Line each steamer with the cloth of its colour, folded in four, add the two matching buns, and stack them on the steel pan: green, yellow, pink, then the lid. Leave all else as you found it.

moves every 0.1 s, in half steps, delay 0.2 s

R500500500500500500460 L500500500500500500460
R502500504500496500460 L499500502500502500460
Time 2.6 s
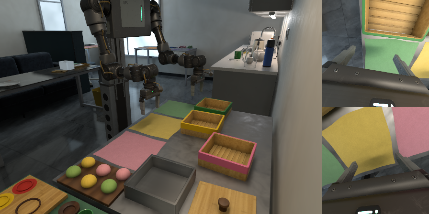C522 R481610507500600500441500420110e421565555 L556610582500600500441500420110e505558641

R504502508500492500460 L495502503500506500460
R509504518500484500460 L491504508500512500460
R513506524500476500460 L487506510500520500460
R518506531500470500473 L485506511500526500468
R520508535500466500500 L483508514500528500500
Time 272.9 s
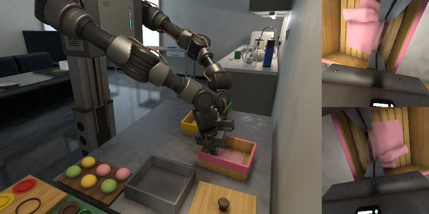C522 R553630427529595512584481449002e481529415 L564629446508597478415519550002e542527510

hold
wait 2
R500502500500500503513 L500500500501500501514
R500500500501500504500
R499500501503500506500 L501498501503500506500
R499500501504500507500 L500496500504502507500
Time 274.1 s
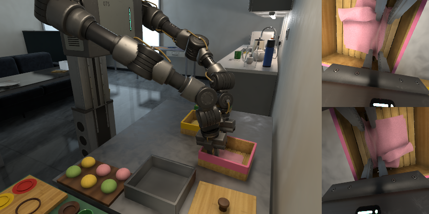C522 R552630428521596517585490449016e485530428 L563629446501598482415510551016e538526504

L499500499501500501500
hold
hold
hold
R496494501e502490476 L497494503
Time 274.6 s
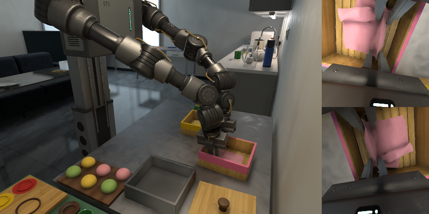C522 R552630428520596517585492449016e485530431 L563629446500599483415509551016e537526502

R491486503e500484455 L496484504
R490470504503500500500e495478426 L493470504501500501500
R490456507504498501500e486474415 L489458506503500503500
R493444504 L489450506
R493442504501500501500 L493444504
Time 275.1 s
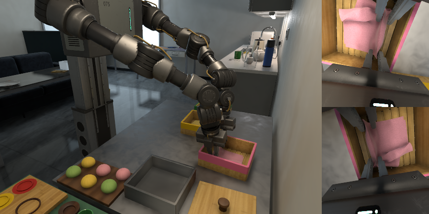C522 R551626428520596518585492448016e484526417 L562624447500599484415508551016e543522507

R493444504 L494446506
R489448503499500501500 L493448507
R480454500496500501500 L490454515501500499500e527466524
R470458498493500501500 L487458521501500496500
R463462497494500500500 L481462527501500496500
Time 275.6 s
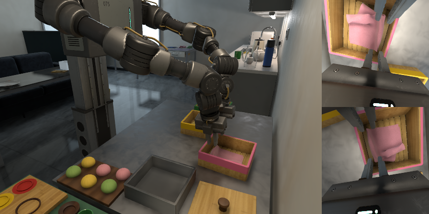C522 R549611429519597517586492449016e480519402 L560611449500599485415508551016e551514514

R459466496494500500500 L480466531501500496500
R466476497 L484476527
R477486497499500501500 L491486520501500499500
R490494499499500501500 L496494510
R497498500
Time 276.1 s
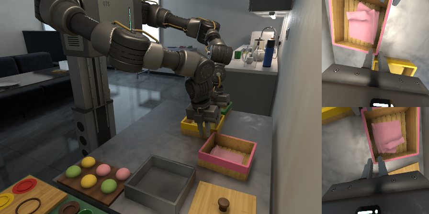C522 R540602428519597513585490449016e475516392 L556602455503599486415510551016e556509522

hold
hold
L496494513
L491486528
R500500500 L487474555
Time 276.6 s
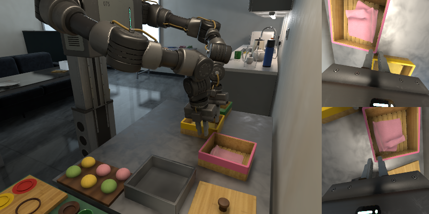C522 R539602428519597512585490449016e475516392 L556602456504599486415510551016e556509523

L481464578
L478462592
L477464596e524472584
L475468597501498501500e518476584
L474474599503494503500e512482584
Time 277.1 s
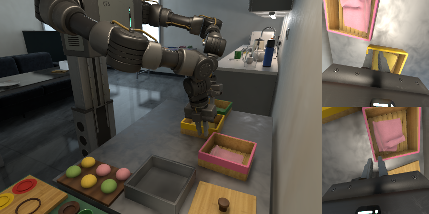C522 R539602428519597512585490449016e475516392 L551594474504599486415511551016e563504542

L475478600506486503500e508482576
L475482606508478503500e507466567
L474484604508474506500e502464562
L474484605508472506500e500462562
L474486604508472506500e497466568
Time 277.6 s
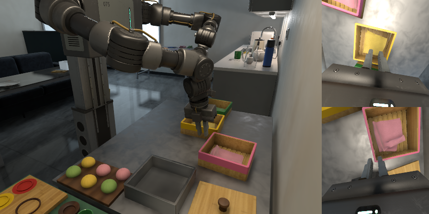C522 R539602428519597512585490449016e475516392 L545587501504599490409508541016e565497562

L474488604510472504500e494476571
L474492604511474506500e488488573
L475496597508476506500e483492573
L481498572507482504500
L488498545504488501500
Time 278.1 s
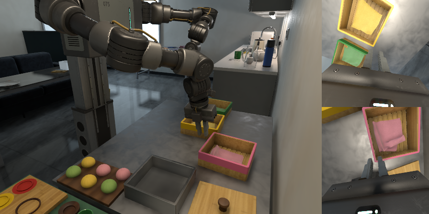C522 R539602428519597512585490449016e475516392 L538584529501600498402502518016e562492582

L494498520
L497500506501498501500
hold
hold
hold
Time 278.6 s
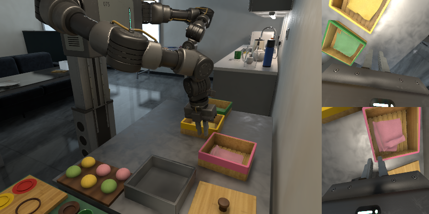C522 R539602428519597512585490449016e475516392 L535584537500600500400500510016e561491587

R499500499
R499500499 L500500500 B500500501
R499500499 L499500501 B500500503
R499500499 L499500504500498500500 B500500504
R497500497 L500500506 B500500505
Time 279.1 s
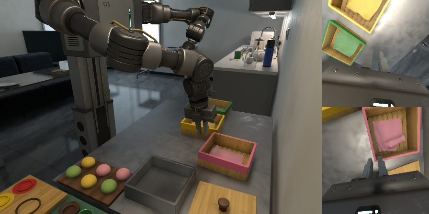C522 R539602428519597512586490449016e475516392 L535584537500600500400500510016e560491587

R496500496500502500500 L499500504 B500500506
R493500493 L499500504 B500500507
R493500490500502500500 B500500507
R492498488500504500500 L499500501 B500500508
R492498488 L497500503500498500500 B500500509
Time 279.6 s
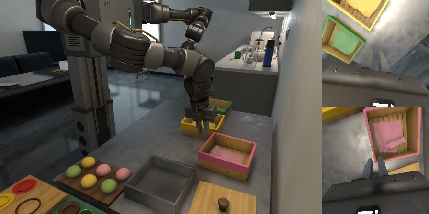C522 R540602429519597512586490450016e477516391 L534584541500600500400500506016e558491591

R491500487500502500500 L498500504 B500500511
R489500485500504500500 L500498506 B500500511
R488500484500504500500 L498498504 B500500512
R487500482500504500500 L497500503 B500500513
R486500481500504500500 B500500514
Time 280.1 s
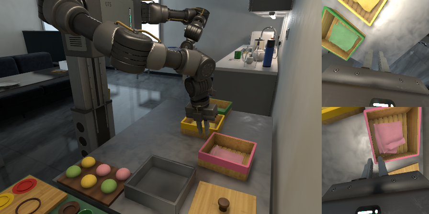C522 R540602430519597512586490450016e478516390 L533584546500600500400500502016e554491598

R485500479500506500500 L500500503500498500500 B500500515
R485500479500506500500 B500500515
R483500475500506500500 L498500504 B500500516
R482500474500506500500 B500500517
R482500473500506500500 L498500504 B500500518
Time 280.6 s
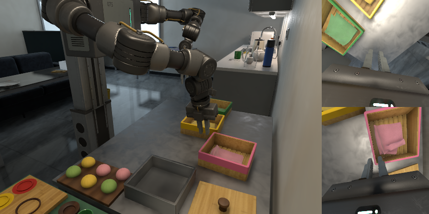C522 R541602431519597512587490451016e481517388 L530584553500600500400500495016e549491606

R481500474500506500500 B500500518
R479500471500508500500 L500500503500498500500 B500500519
R479500471500508500500e479494473 L500500503 B500500520
R480500470500508500500 L497500502 B500500520
R478498467500508500500 L497500502 B500500521
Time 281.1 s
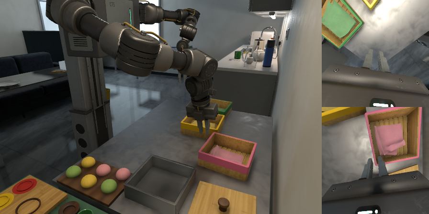C522 R541602432519597512587489452016e484517385 L527584561500600500401500488016e541491615

R476500466501508502500 B500500522
R476500465501508502500 L499498503 B500500522
R476500463500508500500 B500500522
R475500464500508500500 L498500501 B500500523
R473500464500508500500 L498500501500498500500 B500500524
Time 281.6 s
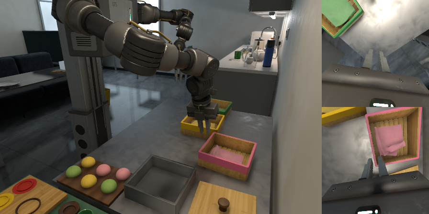C522 R542602432518597513587490452016e487516383 L522584570500600500402500480016e532491625

R473500462500510500500 B501500524
R473500460500510500500 L498500501 B501500524
R474500459500510500500 B500500525
R473500462500510500500 L498500501 B500500525
R471500460500510500500 B500500524
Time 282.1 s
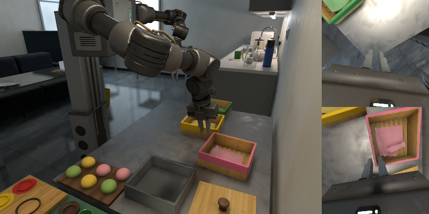C522 R542602433518597513587490452016e491516380 L516584579500600500404500471016e521492635

R471500458500510500500 B500500524
R472500457500510500500 B500500525
R472500459500510500500e468490467 L500500500 B500500526
R473500461500510500500 L499500503 B500500526
R472500459500510500500 B500500525
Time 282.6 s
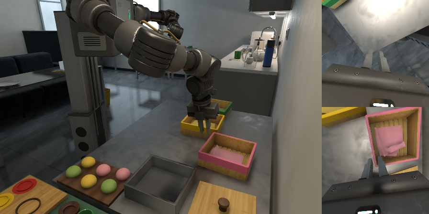C522 R542602433519597513587490452016e495515377 L509584587500600500408500462016e508492644

R470500459500510500500 B500500525
R471500456500510500500 B500500525
R472500458501510502500 B500500526
R471500458500510502500 B500500526
R472500459500510500500 B500500525
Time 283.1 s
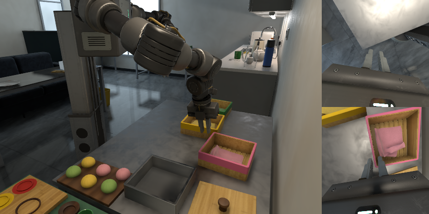C522 R542602433519597513587489452016e498513376 L501584595500600500412500453016e495492652

R471500459500510500500 L502500500 B500500524
R469500457500510500500 B500500525
R473500458500510500500 B500500525
R473500458500510500500 B500500524
R472500459500510500500 B500500523
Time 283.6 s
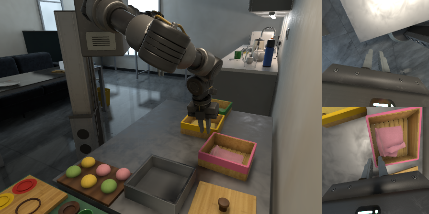C522 R542602433518597513587490453016e501511374 L493584602500600500416499445016e481492658

R471500461500510500500 L502500498 B500500523
R472500461500508500500 B500500523
R473500462500508500500 B500500522
R474500462500510500500 B500500522
R474500463500510500500 B500500521
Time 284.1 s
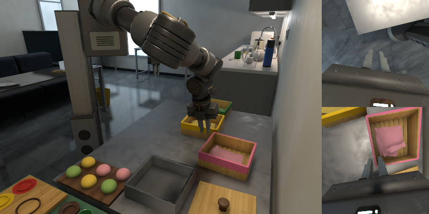C522 R542602432518597513587490453016e503508373 L485584608500600500422500438016e469492662

R475500463500508500500 L502500500 B500500521
R476500464500508500500 L502500498500502500500 B500500520
R476500466500508500500 L502500498 B500500520
R477500468500508500500 B500500519
R479500467500508500500 L502500500 B500500518
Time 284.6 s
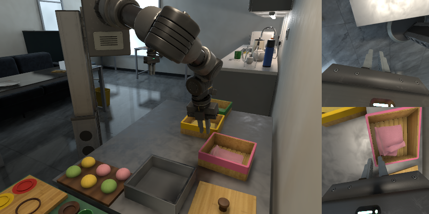C522 R542602432519597513587490452016e506505373 L477584612500600500426499433016e457492665

R478500467500508500500 L504500498 B500500517
R480500471500508500500 B500500517
R480500470500506500500 B500500516
R480500472500506500500 L502498500 B500500515
R480500474500506500500 L502498498500502500500 B500500514
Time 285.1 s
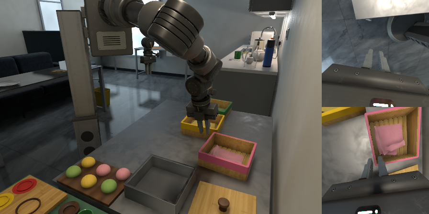C522 R541602432519597512587490452016e508501374 L471584615500600500431499428016e448492667

R483500474500506500500 L504500498 B500500514
R485500476500506500500 B500500513
R485500478500506500500 L502500498 B500500511
R485500480502506500500 L502500498 B500500510
R485500480 L504500499500502500500 B500500510
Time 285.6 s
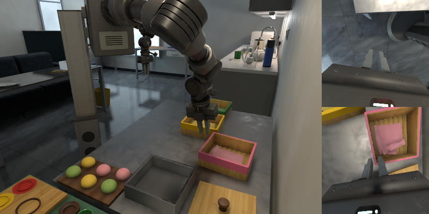C522 R541602431519597512587489451016e509497374 L466584618500600500434499425016e441492668

R487498482500504500500 B500500509
R488500484 L502500498 B500500508
R491500484500504500500 L502500498 B500500507
R492500486500504500500 L504500499 B500500506
R492500488500504500500 L504500499500502500500 B500500505
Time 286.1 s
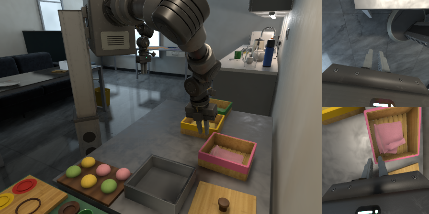C522 R540602430519597513586490451016e510494375 L463584619500600500436499423016e437492668

R492500490 B500500504
R494500491500502500500 L502500498 B500500503
R495500493 L502500498 B500500502
R495500495500502500500 L504498499
R496500497
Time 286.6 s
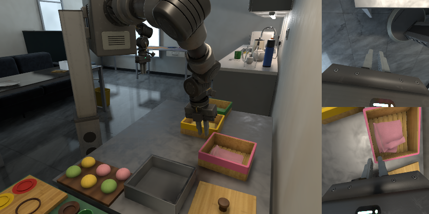C522 R539602429519597512586490450016e510493375 L462584619500600500436499423016e436492668

R496500497 L502500498500502500500
L502500498
R498500498
L500500500
hold
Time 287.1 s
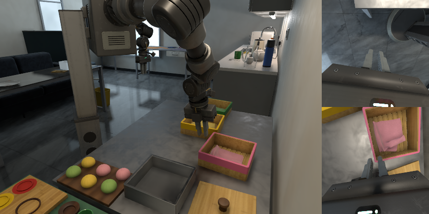C522 R539602428519597512586490449016e509492374 L463584619500600500436499423016e436492668

hold
hold
E490501
E466502
E433504
E400507
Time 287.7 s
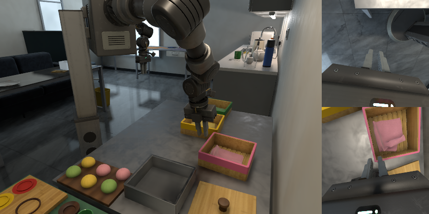C522 R539602428519597512586490449016e509492374 L463584619500600500436499423016e436492668

E376508
E368509
E376508
E400507
E436504
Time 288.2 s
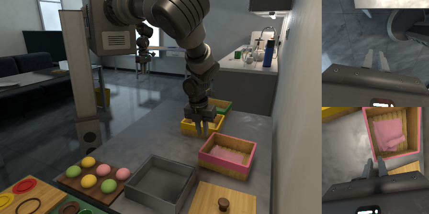C522 R539602428519597512586490449016e509492374 L463584619499600500436499423016e436492668

hold
hold
hold
hold
hold
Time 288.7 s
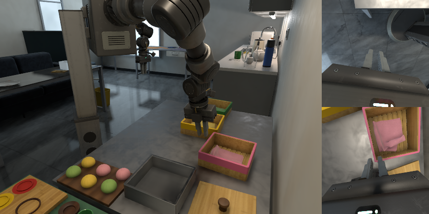C522 R539602428519597512586490449016e509492374 L463584619500600500436499423016e436492668

hold
R508500501498500501500
R518502500497500505500
R537504501493502511500
R550506501489502514500
R555508501487502516500
R557510500487502516500
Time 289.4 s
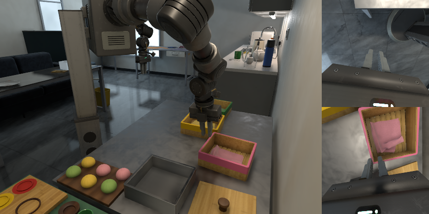C522 R545603428513599508586493449016e515497378 L463584619500600500436499423016e436492668

R555512501485502517500
R552516501485500517500
R554518503486500514500
R554522503484502513500
R555528504483502511500
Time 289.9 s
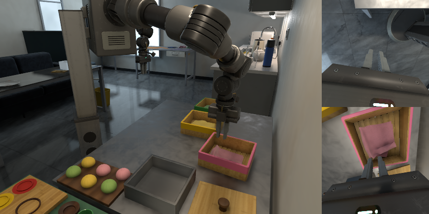C522 R560607428498600496586500449016e529506391 L463584619500600500436499423016e436492668

R552536504483500511500
R545542502484498508500
R538546500484498508500
R526548497487500506500
R516550495490500503500
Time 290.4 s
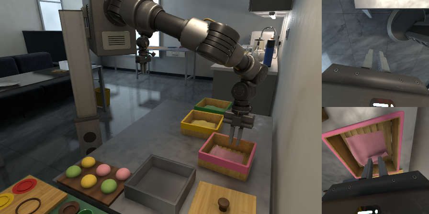C522 R573617429488597481586501448016e542516411 L463584619500600500436499423016e436492668

R508554494491500502500
R506554495494500502500
R503544497
R502530499
R500514500499500498500
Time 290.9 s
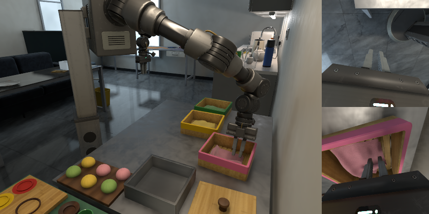C522 R575630428484596476585501448016e544525425 L463584619500600500436499423016e436492668

hold
hold
hold
hold
R500500497
R498500494
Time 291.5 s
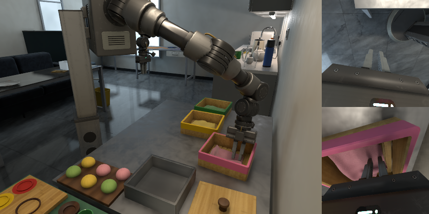C522 R575631428485596475585500448016e544526426 L463584619500600500436499423016e436492668

R494500492
R492500491
R494500489
R494500489
R494500489
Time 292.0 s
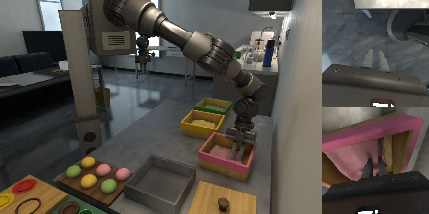C522 R574632426485596475585500448016e543526424 L463584619500600500436499423016e436492668

R494500489
R494500489
R494500489498498501500
R494498489e501492494
R494498492500500500500
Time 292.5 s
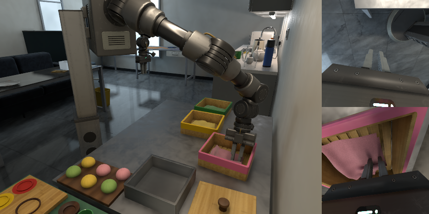C522 R573632423485596475586500449016e542526421 L463584619500600500436499423016e436492668

R494500489
R494500489
R494500489
R494500489
R494500489
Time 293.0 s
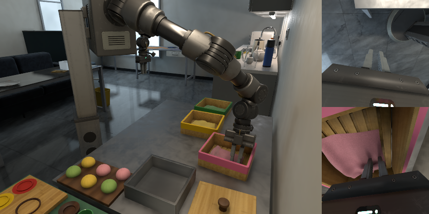C522 R571631420485596475586500449016e542524419 L463584619500600500436499423016e436492668

R492500491
R492500491
R494500489
R494500489
R494500489
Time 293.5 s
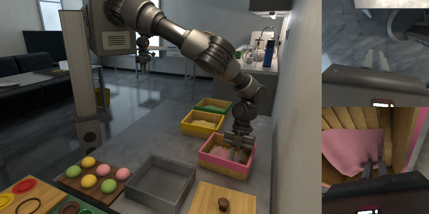C522 R570632418485595475586500449016e541524416 L463584619500600500436499423016e436492668

R495500491
R494500492
R492500491
R494500489
R494500489
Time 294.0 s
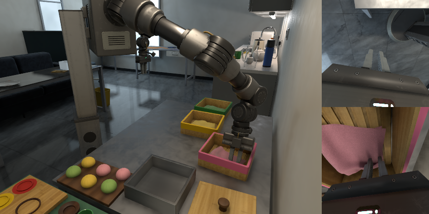C522 R568632415485596475586500449016e539523414 L463584619499600500436499423016e436492668

R495500491
R495500494
hold
hold
hold
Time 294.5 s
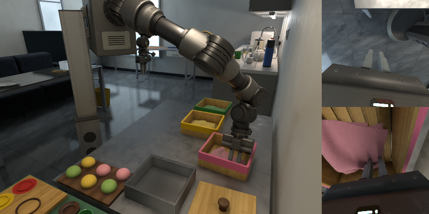C522 R567632413485596475586500449016e538523412 L463584619500600500436499423016e436492668

R501494502500504500492
R502488506500508497492
R506480511501514494492
R506476513501522492495
R504480512500530490500
R502488509500534490500
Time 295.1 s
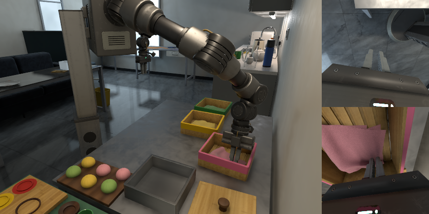C522 R568627416486596477578496438000e538521410 L463584619499600500436499423016e436492668

R502490509498536491500
R501492507498536491500
R502492509498536491500
R501494507498536491500
R501494507500536490500
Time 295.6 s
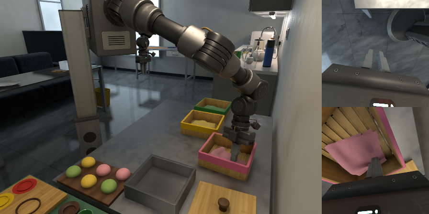C522 R568625418487597479555490417000e537520407 L463584619499600500436499423016e436492668

R501496504500538490500
R500498503498538491500
R501498504498536491500
R501498504498536491500e498496494
R500500503499536493500
